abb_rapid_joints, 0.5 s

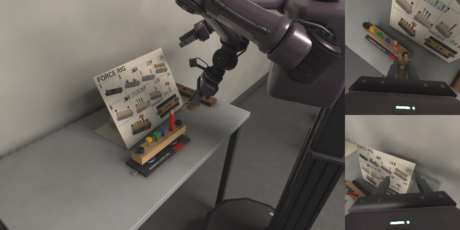R joints 82 84 -80 134 -41 -24 -72, 524 -217 319, 77 28 -57, 34 -94 0, 70. L joints 114 4 -118 127 -75 -15 46, 382 53 181, 45 13 -88, 28 -96 0, 25. Torso joints 782. Base. Camera 165 864 684, 28 -78 -55, -93 -37 5
T_ROB_R: MoveAbsJ [81.7,83.9,-80.1,133.5,-40.7,-23.7,-71.7], vmax, fine, tool0;
T_ROB_R: g_MoveTo 70.5;
T_ROB_L: MoveAbsJ [114.2,4.4,-118.3,127.0,-75.0,-15.4,46.2], vmax, fine, tool0;
T_ROB_L: g_MoveTo 25.3;
Set_torso [782.3];
Set_base [0.0,0.0,0.0];

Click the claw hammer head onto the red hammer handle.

T_ROB_R: MoveAbsJ [81.6,83.9,-80.1,133.5,-40.6,-23.8,-71.8], vmax, fine, tool0;
T_ROB_L: MoveAbsJ [123.1,-1.1,-123.0,120.8,-70.9,0.5,62.1], vmax, fine, tool0;
T_ROB_L: g_MoveTo 0.8;
Set_base [-0.2,-0.1,0.0];
